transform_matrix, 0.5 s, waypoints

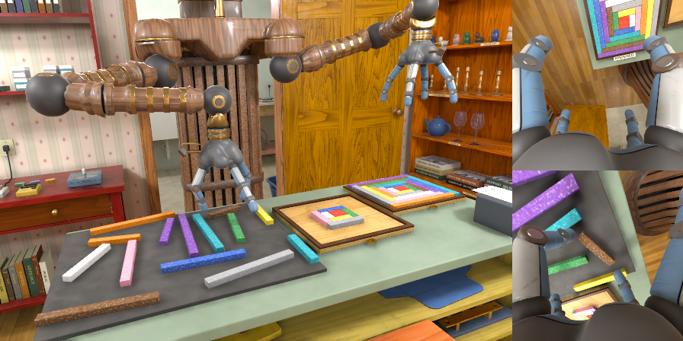R 495 -135 54, 0 0 -100, -32 95 0, 110, tips 0 -65 179, 146 0 157, 0 65 179, -146 0 157. L 465 553 297, 0 0 -100, 57 -82 0, 195, tips 0 110 179, 110 0 179, 0 -110 179, -110 0 179. Camera 1461 -349 418, -91 30 -27, 32 95 -4
right matrix: -0.946 -0.323 0.002 0.495 -0.323 0.946 -0.003 -0.135 -0.001 -0.004 -1.000 0.054; gripper: 0.110; thumb: 0.000 -0.065 0.179; index: 0.146 0.000 0.157; middle: 0.000 0.065 0.179; ring: -0.146 0.000 0.157
left matrix: 0.821 0.571 0.000 0.465 0.571 -0.821 -0.002 0.553 -0.002 0.002 -1.000 0.297; gripper: 0.195; thumb: 0.000 0.110 0.179; index: 0.110 0.000 0.179; middle: 0.000 -0.110 0.179; ring: -0.110 0.000 0.179

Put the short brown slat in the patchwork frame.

right matrix: -0.944 -0.331 -0.006 0.495 -0.331 0.944 0.001 -0.134 0.005 0.003 -1.000 0.028; gripper: 0.111; index: 0.145 0.000 0.158; ring: -0.146 0.000 0.158
left matrix: 0.821 0.571 -0.001 0.465 0.571 -0.821 -0.002 0.553 -0.002 0.001 -1.000 0.297
